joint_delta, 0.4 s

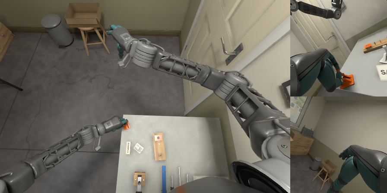R joints 40 36 -47 107 4 -55 61, 661 -129 363, 53 17 -83, 84 -1 54, 96, tips 15 -12 123, 21 106 124, 4 106 125, -13 107 122. L joints 63 32 -122 81 19 29 37, 386 11 46, -5 -48 -88, -6 88 -48, 0, tips 18 -35 106, 19 -54 108, 6 -45 63, -10 -43 56. Torso joints 486. Base. Camera 209 -28 844, 31 -18 -93, -50 -87 0

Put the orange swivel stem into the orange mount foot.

L509499491505497484506500t501496499i500504497m500500500r500500500 B500500500
